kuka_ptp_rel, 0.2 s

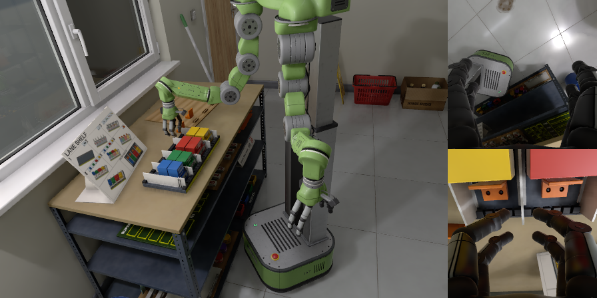R joints 16 4 18 89 126 140 61, 479 -313 104, 3 -1 -100, 66 75 1, 29, tips 18 -23 147, 18 22 147, -18 22 147, -18 -22 147. L joints 69 -20 50 83 119 149 -114, 212 528 143, 0 0 -100, 97 26 0, 126, tips 18 74 147, 18 -74 147, -18 -74 147, -18 74 147. Torso joints 827. Base. Camera 667 1171 957, -24 -79 -56, -93 35 -10

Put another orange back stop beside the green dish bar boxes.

R: PTP_REL {A1 7.62, A2 -0.68, A3 1.00, A4 -0.79, A5 -0.12, A6 0.74, A7 -7.33}
R: GRIP(55.4)
R: SET_thumb({thumb_x 0.0, thumb_y -6.4, thumb_z 0.1})
R: SET_index({index_x 0.0, index_y 7.8, index_z 0.1})
R: SET_middle({middle_x 0.0, middle_y 7.4, middle_z 0.0})
R: SET_ring({ring_x 0.0, ring_y -7.3, ring_z 0.0})
L: PTP_REL {A1 -0.03, A2 0.09, A3 -0.06, A4 -0.07, A5 0.01, A6 -0.03, A7 0.05}
